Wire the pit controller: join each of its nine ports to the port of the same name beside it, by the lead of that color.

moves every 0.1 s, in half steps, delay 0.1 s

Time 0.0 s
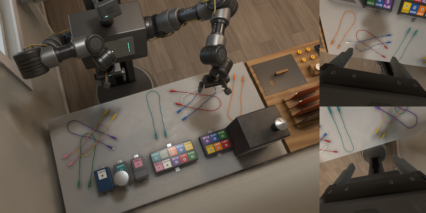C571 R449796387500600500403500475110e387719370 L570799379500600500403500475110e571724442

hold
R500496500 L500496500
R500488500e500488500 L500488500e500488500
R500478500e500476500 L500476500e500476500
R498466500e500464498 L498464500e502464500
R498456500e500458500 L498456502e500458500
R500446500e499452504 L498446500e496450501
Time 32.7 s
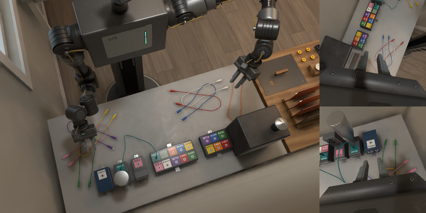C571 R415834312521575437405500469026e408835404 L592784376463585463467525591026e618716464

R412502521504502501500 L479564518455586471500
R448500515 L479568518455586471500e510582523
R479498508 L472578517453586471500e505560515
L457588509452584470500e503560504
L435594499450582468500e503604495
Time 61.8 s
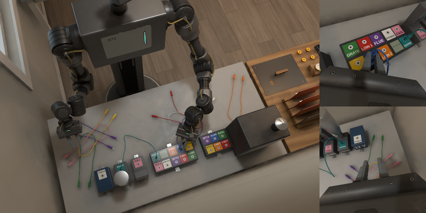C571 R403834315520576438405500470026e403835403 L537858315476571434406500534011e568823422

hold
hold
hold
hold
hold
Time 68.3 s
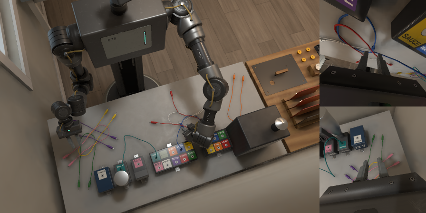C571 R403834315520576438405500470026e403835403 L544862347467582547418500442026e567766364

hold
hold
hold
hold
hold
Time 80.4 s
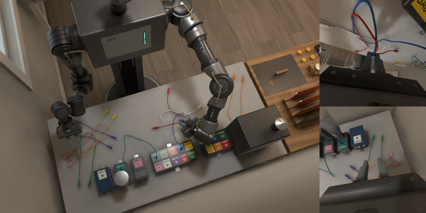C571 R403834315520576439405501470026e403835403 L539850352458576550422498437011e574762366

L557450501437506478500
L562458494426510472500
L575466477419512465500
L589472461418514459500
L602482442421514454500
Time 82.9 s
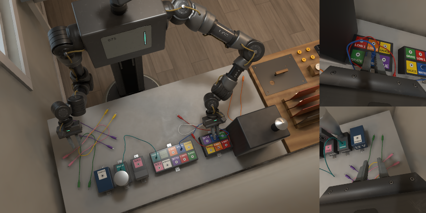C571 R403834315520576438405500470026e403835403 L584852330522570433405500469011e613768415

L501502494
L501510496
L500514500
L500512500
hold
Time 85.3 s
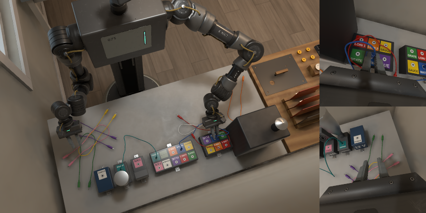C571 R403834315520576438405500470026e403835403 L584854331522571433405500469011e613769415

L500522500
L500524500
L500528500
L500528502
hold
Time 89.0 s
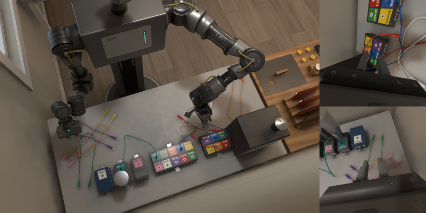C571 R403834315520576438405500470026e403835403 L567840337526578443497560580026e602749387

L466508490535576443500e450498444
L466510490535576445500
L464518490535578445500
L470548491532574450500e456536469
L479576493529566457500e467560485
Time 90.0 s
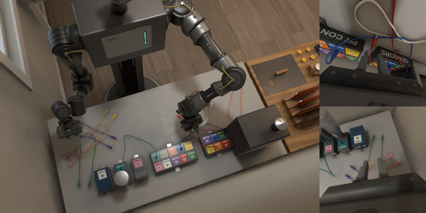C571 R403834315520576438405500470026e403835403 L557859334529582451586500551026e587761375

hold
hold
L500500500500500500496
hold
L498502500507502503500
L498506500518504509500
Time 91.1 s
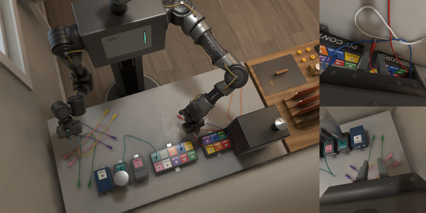C571 R403834315520576438405500470026e403835403 L557862334516595474589498546022e589757376

L496512503538508522500
L496518503532508519500
L496526501522506512500
L498532502511502506500
L500532502
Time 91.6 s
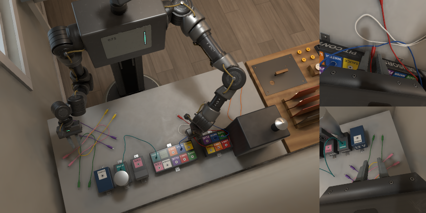C571 R403834315520576438405500470026e403835403 L556866334501600499591500540022e585760373

L500524502
L500512500500500500500
hold
hold
hold
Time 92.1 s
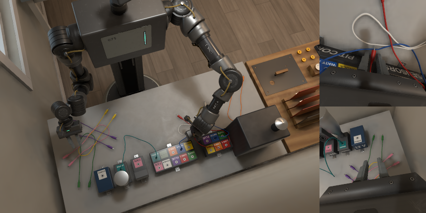C571 R403834315520576438405500470026e403835403 L556870334500600500591500541022e584762373

L500500500500500500478
hold
hold
hold
hold
hold
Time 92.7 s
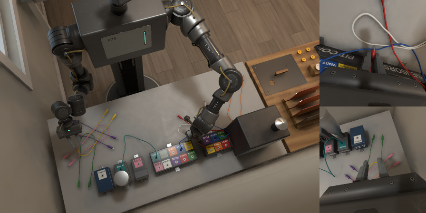C571 R403834315520576438405500470026e403835403 L556870334500600500591500541011e584762373

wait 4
L508498487500500500506
L513494471
L515476467
L509454472e498462490
L506428485500498500500
L496416499500492500500
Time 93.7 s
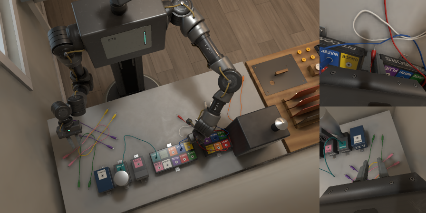C571 R403834315520576438405500470026e403835403 L558864328500600500591500541011e583756371

L472430517500472500500
L448458527500452500500
L429488536502438500500
L423508537502432500500
L421518540500428500500e476534488
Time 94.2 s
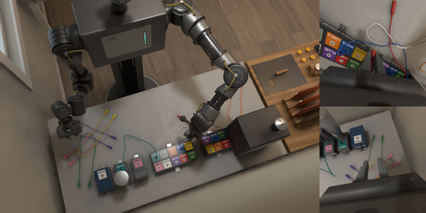C571 R403834315520576438405500470026e403835403 L548852334500600500572500569011e584753371

L421520540500426500500e474534488
L421520540500428500500
L425526539500432500500
L444550528500450500500
L466574518500468502500
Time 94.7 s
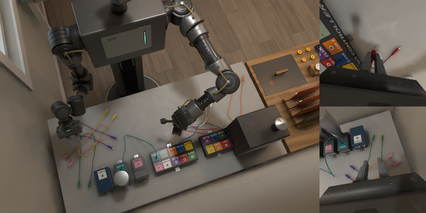C571 R403834315520576438405500470026e403835403 L531857343500600500525500597011e578761369

L487574508
L498554502500494500500
L502528500
L500510500
L498504500498500500506
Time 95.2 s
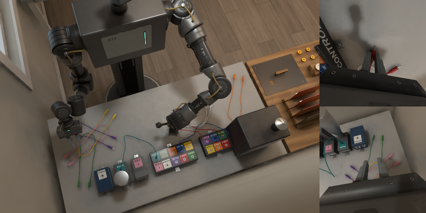C571 R403834315520576438405500470026e403835403 L526871345500600500510500599012e573772370

hold
hold
hold
hold
hold
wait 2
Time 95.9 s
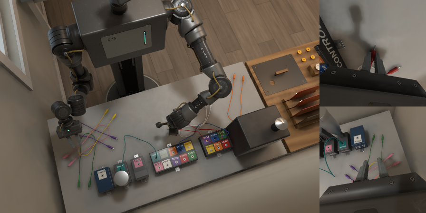C571 R403834315520576438405500470026e403835403 L526871345500600500510500599012e574773370

L498500500500502500514
L500494500
L502466500
L502438500
L500424500e512444488
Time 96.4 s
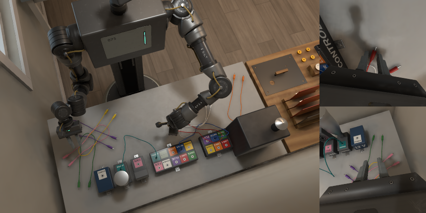C571 R403834315520576438405500470026e403835403 L526867345500600500511500599026e575769369

L500432502e508450488
L500458500
L500484500
hold
hold
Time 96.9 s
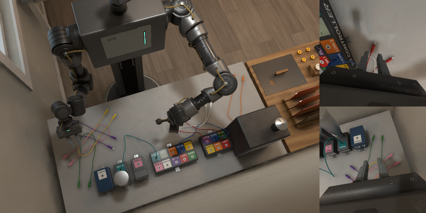C571 R403834315520576438405500470026e403835403 L526856345500600500511500599026e577762368

L500474500e498464490
L500452500500506502500e502446489
L501444496501532508500e518440499
L506458497502562514500
L509476494499584520500
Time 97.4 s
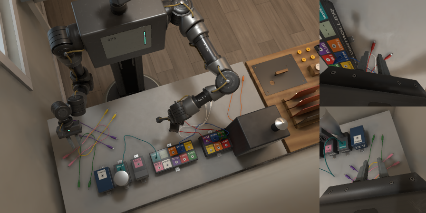C571 R403834315520576438405501470026e403835403 L526848345497600500525500597026e579752368

L509492494496590523500e539500528
L507500495492592526500
L503500495488594526500
L503500495484592527500
L503500495480592528500
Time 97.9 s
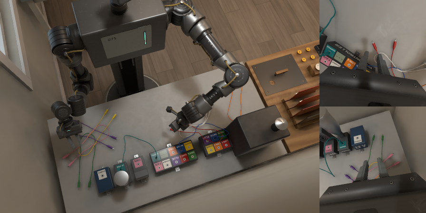C571 R403834315520576438405500470026e403835403 L528846343478597505584517551026e588752374

L506500497476590526500
L506500499474590527500e519490515
Re500502500 L504498499470588529500
L504498499468586530500
L504498499465584530500
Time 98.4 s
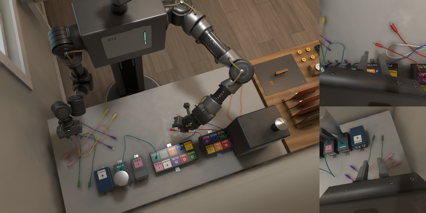C571 R403834315520576438405500470026e403835403 L529846343460591508587541474026e593750378

L506498501461584531500
L507498503457582534500
L509498503455580534500
L507500503451578533500
L507510503449574533500
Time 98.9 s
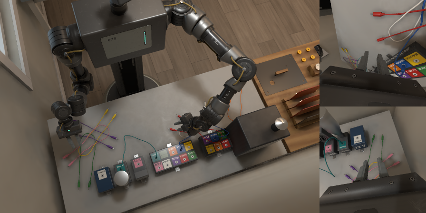C571 R403834315520576438405500470026e403835403 L531845343444582512540539417026e595750380

L507542503450566531500
L507572503454558528500
L503578504465542520500
L500562502478526514500
L498534502489512506500
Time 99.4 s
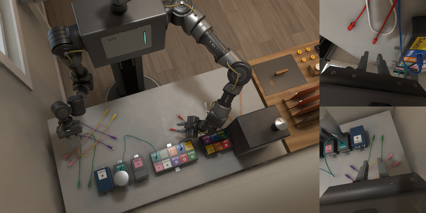C571 R403834315520576438405500470026e403835403 L532857344432572515484505401026e592759379

hold
L500500500
hold
hold
hold
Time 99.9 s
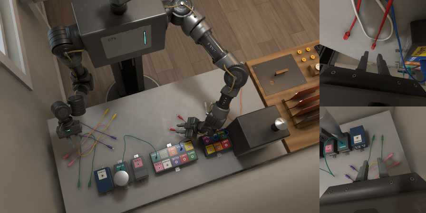C571 R403834315520576438405500470026e403835403 L532861344431571515478500402026e591763379

L484520503
L471538507
L465548508
L476538504
L488524502
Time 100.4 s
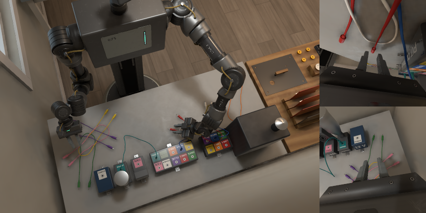C571 R403834315520576438405500470026e403835403 L527868345431571515478500402026e587769378

hold
hold
L500500500500500500475
L500500500
hold
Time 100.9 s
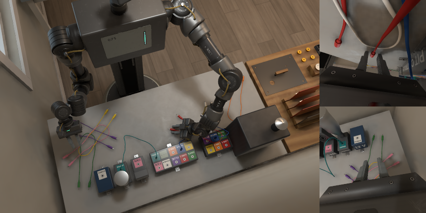C571 R403834315520576438405500470026e403835403 L526870345431571515478500402021e586770378

hold
hold
hold
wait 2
L500472500
L500444500500500498500
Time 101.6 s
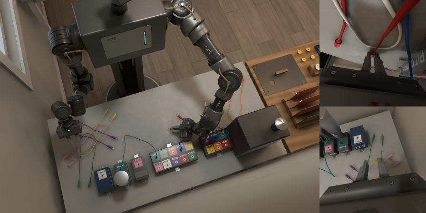C571 R403834315520576438405500470026e403835403 L526869345431571515478500402011e587769378

L503412491494500491500
L506400485486502480500e527400493
L510394464473506458500
L515404447461508436500e483366468
L522424423454512419500e440388447
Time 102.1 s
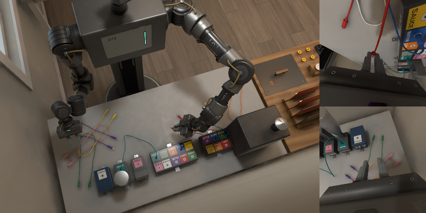C571 R403834315520576438405500470026e403835403 L528846339453588503475489404011e591743375

L527448410454514410500e409422432
L533472397460516407500e362452414
L538486388464516405500e335486412
L539494384467514402500e310520418
L534502391472512405500e305554438
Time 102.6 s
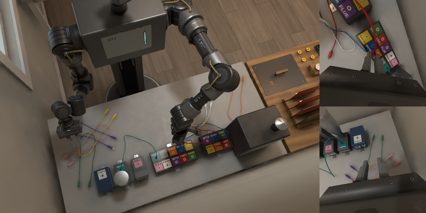C571 R403834315520576438405500470026e403835403 L537838313525592472451487414011e559733357

L523534419479510424500e342598464
L514568451487506447500e389628488
L509582482493502469500e436620505
L506572497e461590509
L500550502499500494500e488556510
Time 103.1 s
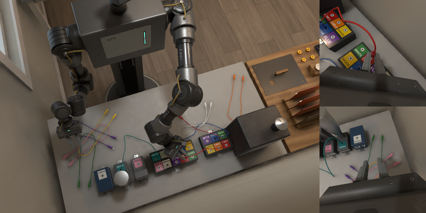C571 R403834315520576438405500470026e403835403 L541851301558571461444500417011e533757354

L496536503
hold
L500508502
hold
hold
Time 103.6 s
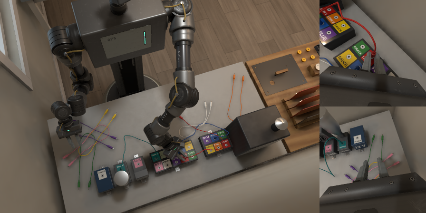C571 R403834315520576438405500470026e403835403 L541855302559570460444500417011e532762355

L500510500500500502500
L500518500e505520505
L498524500e505528507
L500526500e505528507
L500528500
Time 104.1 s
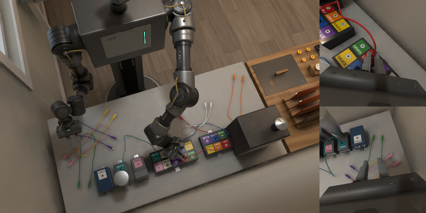C571 R403834315520576438405500470026e403835403 L541857302560569460444500417011e532765355

L500528500
L500526500
hold
hold
L500512500
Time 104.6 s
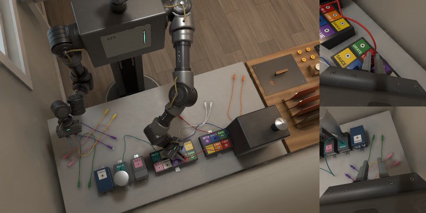C571 R403834315520576438405500470026e403835403 L541858302561568459444500417011e532767356

L500498500
L500496500
hold
hold
hold
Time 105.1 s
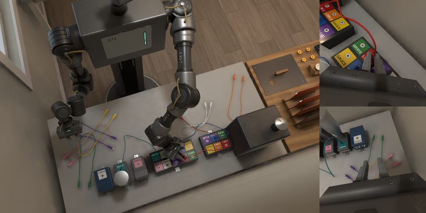C571 R403834315520576438405500470026e403835403 L541858302559571461444500417011e534765355

hold
L498498500500500500510
L498500500500500500515
hold
hold
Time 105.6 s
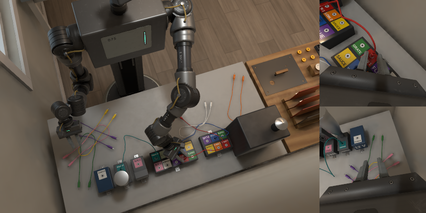C571 R403834315520576438405500470026e403835403 L540857302559571461444500417026e533765355

hold
L498498502
L486480511
L471456519498498500500
L458422529497494505500
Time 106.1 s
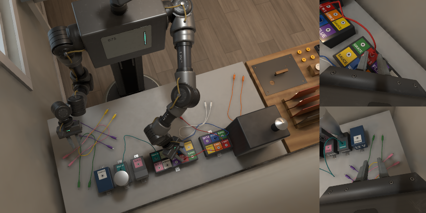C571 R403834315520576438405500470026e403835403 L538854304558571461444500417026e533762355

L456402540492486513500e499410484
L472422574486470527500e510396486
L494462607480454538500e521402492
L510496606476438549500e538426500
L514508581474426553500e562460508
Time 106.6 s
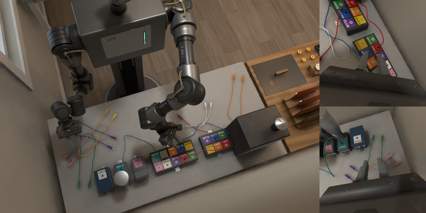C571 R403834315520576438405501470026e403835403 L532839322550579465473476407026e538741352

L509512551477418555500e581490513
L506510535479414556500e594500517
L507506527482414552500e593504523
L505504528486412549500
L505506530492410546500
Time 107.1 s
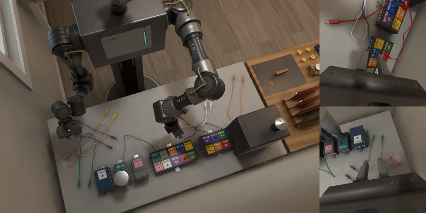C571 R403834315520576438405501470026e403835403 L534841331533592478546465418026e555740356

L507506529495408541500
L509508531498406539500
L509516529502408536500
L508548525507414531500
L507576517508426525500
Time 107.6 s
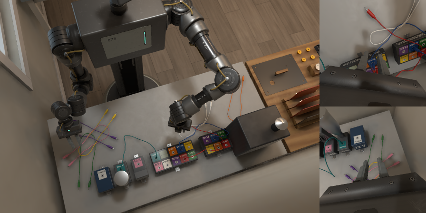C571 R403834315520576438405500470026e403835403 L536846339508600495599492487026e578748366

L504582510507448517500
L501568504504468510500
L500538500
hold
L500500500500500500500
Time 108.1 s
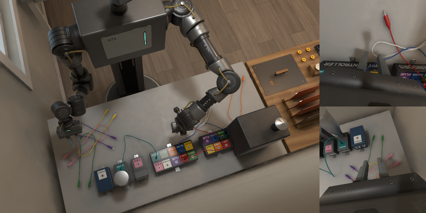C571 R403834315520576438405500470026e403835403 L536860340500600500599500513026e580760369

hold
hold
L500518500
L498536500
L498548500
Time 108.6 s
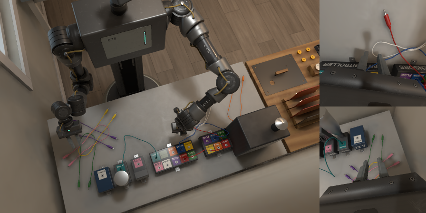C571 R403834315520576438405500470026e403835403 L536862340500600500599500514026e579760369

L500548500
L500542500
L500530500
L500516500
hold
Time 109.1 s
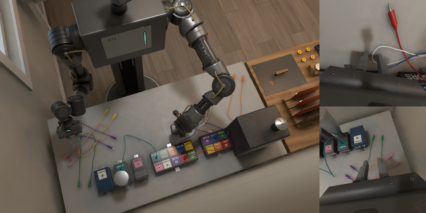C571 R403834315520576438405500470026e403835403 L536872340500600500599500513026e576768370

hold
L500498500500500500474
hold
hold
hold
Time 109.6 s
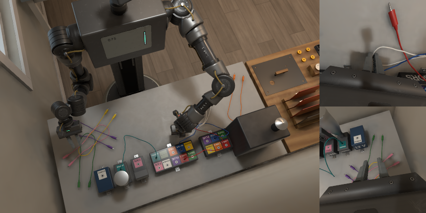C571 R403834315520576438405500470026e403835403 L536872340500600500599500513003e576768370

hold
hold
L500498500
L500482502500502500506
L499464504500504500500
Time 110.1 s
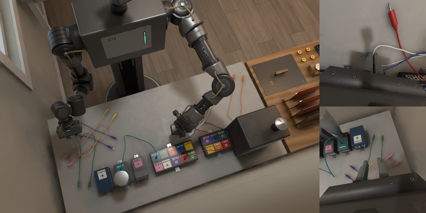C571 R403834315520576438405500470026e403835403 L536871340500600500599500513003e577768370

L492450513500512500500
L486448527500524500500
L480452540500536500500
L476458549500544500500
L473466555502548500500
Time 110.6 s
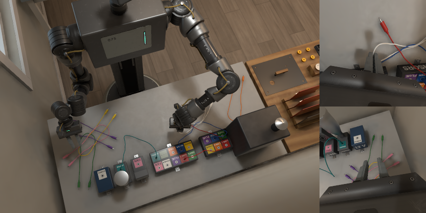C571 R403834315520576438405500470026e403835403 L533859347500600499600500490003e580760370

L476472561502550500500
L481486566502548500500
L485500569500546500500
L490510573500544502500
L492514572500544502500
